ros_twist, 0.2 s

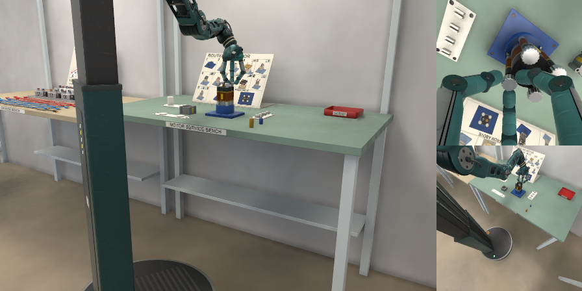R 516 291 1003, 0 0 -100, -56 83 0, 21, tips 0 -19 151, 16 9 151, -17 10 151. Base. Camera -300 -1185 1166, 43 86 -26, 89 -45 0

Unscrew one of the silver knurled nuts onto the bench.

twist: {linear: {x: -0.002, y: 0.000, z: -0.005}, angular: {x: -0.01, y: 0.00, z: -1.32}}
gripper: {position: 0.024}
thumb: {thumb_x: 0.000, thumb_y: -0.002, thumb_z: 0.005}
index: {index_x: 0.003, index_y: 0.002, index_z: 0.004}
middle: {middle_x: 0.001, middle_y: 0.003, middle_z: 0.006}
cmd_vel: {linear: {x: 0.000, y: 0.000}, angular: {z: 0.00}}
